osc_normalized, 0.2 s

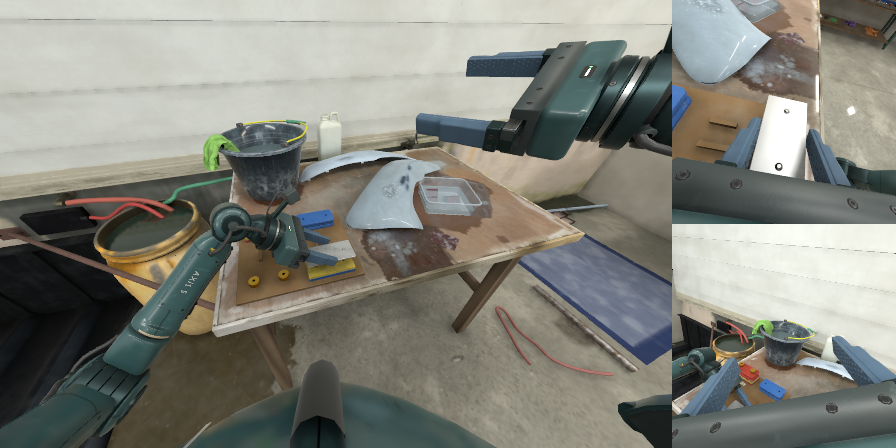R 409 -161 384, 74 66 -7, 63 -67 39, 110. L 462 -3 69, 19 -79 -58, -97 -23 0, 54. Base. Camera 114 -5 435, 77 -4 -64, -5 -100 0

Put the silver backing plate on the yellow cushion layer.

[0.000, 0.000, 0.000, 0.000, 0.000, 0.000, -1.00, 0.000, -0.005, -0.034, 0.000, 0.000, 0.000, 0.28, 0.000, 0.000, 0.000]
